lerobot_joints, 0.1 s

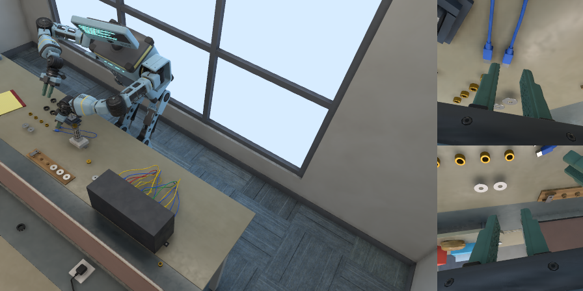R joints 145 63 -122 133 55 -57 70, 510 -248 194, 63 13 -77, -20 98 0, 28. L joints 113 5 -100 77 79 -55 13, 562 -105 70, 21 -37 -91, 89 47 2, 27. Torso joints 381. Base. Camera 1348 1387 1568, -62 -30 -72, -55 83 12
{"right_j1.pos": 145.2, "right_j2.pos": 63.0, "right_j3.pos": -121.7, "right_j4.pos": 132.8, "right_j5.pos": 55.1, "right_j6.pos": -56.9, "right_j7.pos": 70.3, "right_grip.pos": 25, "left_j1.pos": 112.6, "left_j2.pos": 4.8, "left_j3.pos": -99.5, "left_j4.pos": 76.7, "left_j5.pos": 79.4, "left_j6.pos": -54.6, "left_j7.pos": 13.0, "left_grip.pos": 24, "t1.pos": 381.3, "forward.pos": 0.0, "left.pos": 0.0, "turn_left.pos": 0.0}

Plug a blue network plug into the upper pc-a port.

{"right_j1.pos": 145.2, "right_j2.pos": 63.0, "right_j3.pos": -121.8, "right_j4.pos": 132.7, "right_j5.pos": 55.1, "right_j6.pos": -56.8, "right_j7.pos": 70.2, "right_grip.pos": 25, "left_j1.pos": 111.4, "left_j2.pos": 3.0, "left_j3.pos": -99.6, "left_j4.pos": 73.7, "left_j5.pos": 79.4, "left_j6.pos": -54.1, "left_j7.pos": 11.8, "left_grip.pos": 24, "t1.pos": 381.2, "forward.pos": 0.0, "left.pos": 0.0, "turn_left.pos": 0.0}
